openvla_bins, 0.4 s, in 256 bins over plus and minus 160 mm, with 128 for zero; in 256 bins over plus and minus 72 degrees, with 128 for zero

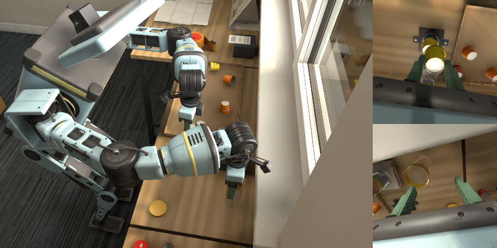R 138 180 966, 0 68 74, -17 73 -67, 78. L 12 8 1127, -1 68 74, 29 -70 65, 39. Base. Camera 1002, 0 -68 -73

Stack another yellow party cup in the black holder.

128 128 128 128 128 128 182 127 138 128 128 129 129 89 128 128 128
